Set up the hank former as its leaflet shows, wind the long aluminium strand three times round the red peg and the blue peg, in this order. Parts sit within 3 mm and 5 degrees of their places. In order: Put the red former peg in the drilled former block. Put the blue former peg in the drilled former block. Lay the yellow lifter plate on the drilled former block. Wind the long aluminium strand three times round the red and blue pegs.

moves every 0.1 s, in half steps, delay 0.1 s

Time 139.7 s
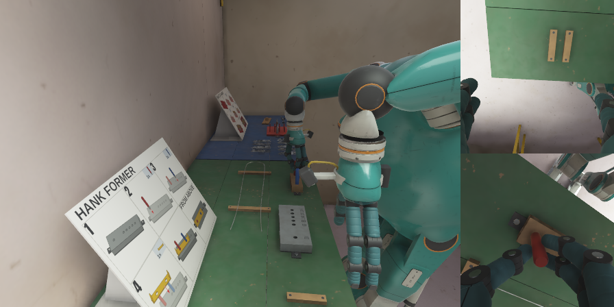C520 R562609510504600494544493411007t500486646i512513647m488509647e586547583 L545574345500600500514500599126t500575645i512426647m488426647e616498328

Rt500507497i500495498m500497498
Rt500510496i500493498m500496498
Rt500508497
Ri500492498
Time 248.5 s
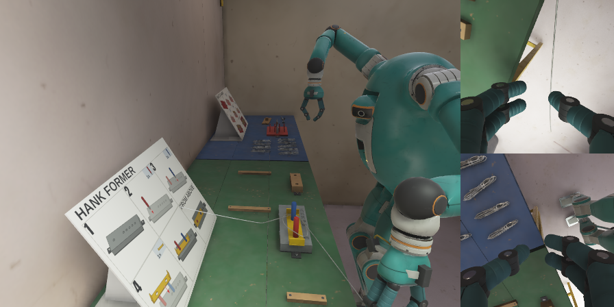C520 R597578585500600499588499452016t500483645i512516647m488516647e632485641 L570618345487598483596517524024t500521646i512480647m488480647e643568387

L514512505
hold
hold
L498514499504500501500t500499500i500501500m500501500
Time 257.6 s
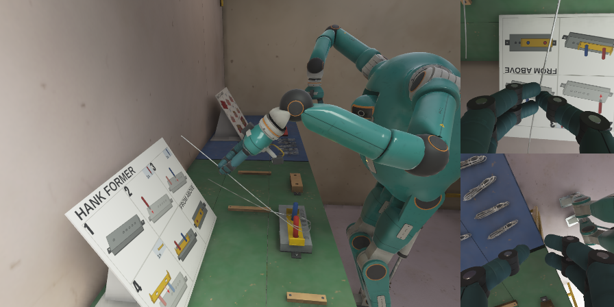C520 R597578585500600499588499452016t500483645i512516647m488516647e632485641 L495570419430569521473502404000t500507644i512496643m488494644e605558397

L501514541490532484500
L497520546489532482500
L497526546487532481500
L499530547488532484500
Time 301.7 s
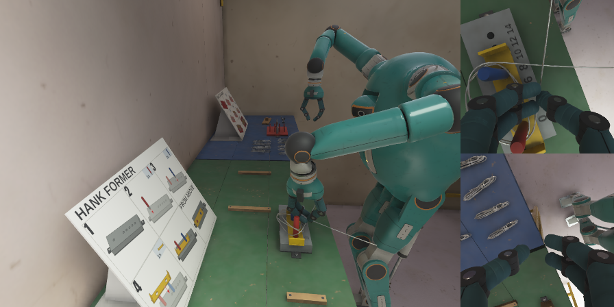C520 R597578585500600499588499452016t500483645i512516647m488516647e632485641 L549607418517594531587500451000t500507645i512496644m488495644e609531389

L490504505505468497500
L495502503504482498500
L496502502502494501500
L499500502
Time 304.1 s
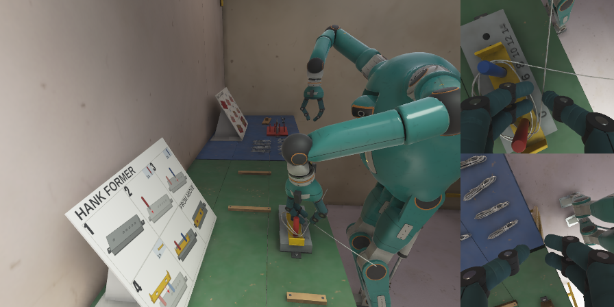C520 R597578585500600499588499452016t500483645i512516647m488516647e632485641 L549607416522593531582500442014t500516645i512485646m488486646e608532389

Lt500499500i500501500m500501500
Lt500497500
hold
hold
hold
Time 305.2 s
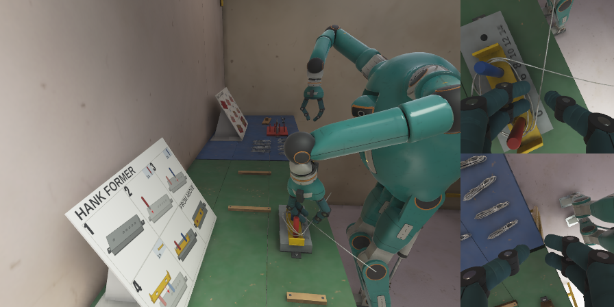C520 R597578585500600499588499452016t500483645i512516647m488516647e632485641 L550605415522593531582500442015t500517646i512484647m488485647e609531389

L501462498
L500474500
L502492501
hold
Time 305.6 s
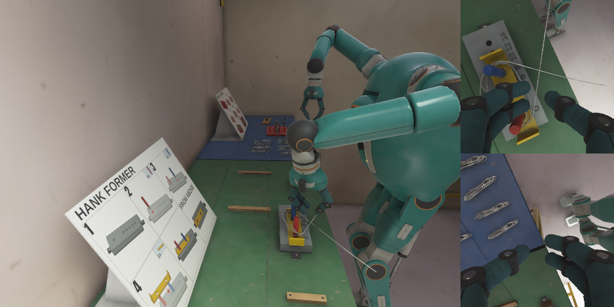C520 R597578585500600499588499452016t500483645i512516647m488516647e632485641 L551598415521593530582500442015t500517646i512484647m488485647e611527388

hold
L500478500t500504500i500496500m500496500
L500456503t500513500i500488500m500487500
L502440504t500520500i500480500m500479500
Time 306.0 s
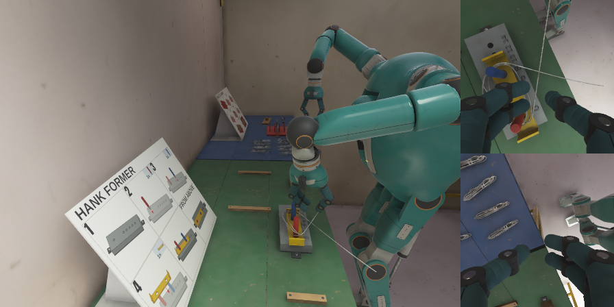C520 R597578585500600499588499452016t500483645i512516647m488516647e632485641 L551595415522593531582500442019t500519646i512483647m488483647e611527388

L502436507t500525500i500474500m500474500
L502436507t500519500m500480500
L502444504
L502456504
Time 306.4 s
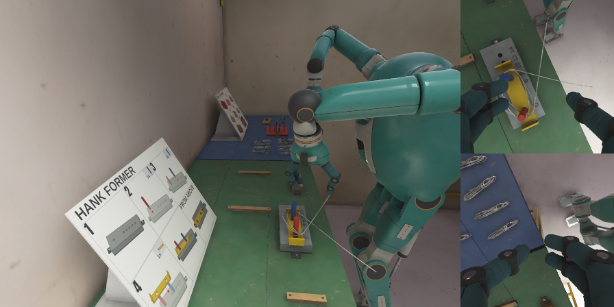C520 R597578585500600499588499452016t500483645i512516647m488516647e632485641 L551582416521593530582500442069t500544646i512458647m488458647e613521388

L502472501
L502486501
Li500499500
hold
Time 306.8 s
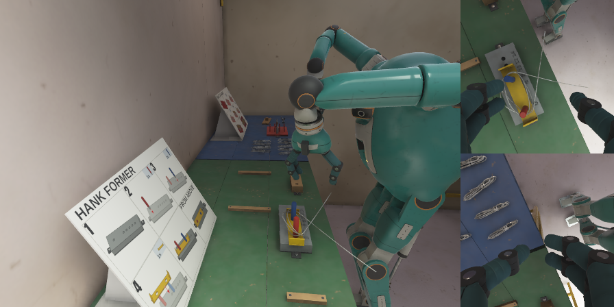C520 R597578585500600499588499452016t500483645i512516647m488516647e632485641 L552576417522593530582500442074t500546646i512455647m488455647e613519388

hold
hold
hold
hold
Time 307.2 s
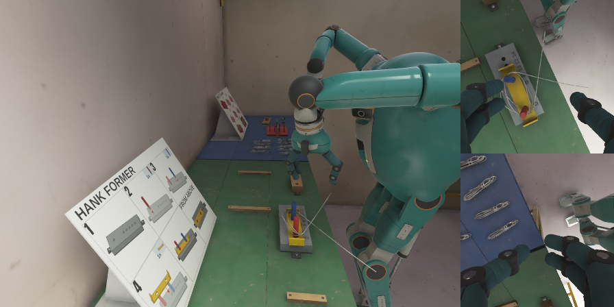C520 R597578585500600499588499452016t500483645i512516647m488516647e632485641 L552576417522593530582500442074t500546646i512455647m488455647e613519388

hold
hold
hold
hold
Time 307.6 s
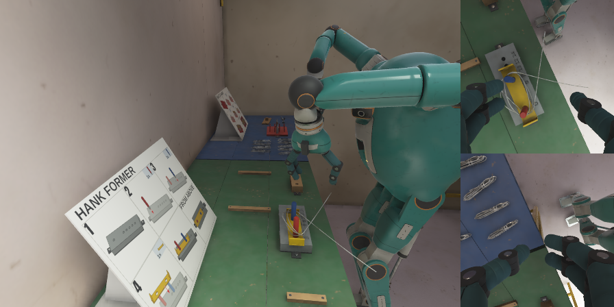C520 R597578585500600499588499452016t500483645i512516647m488516647e632485641 L552576417522593530582500442074t500546646i512455647m488455647e613519388

done
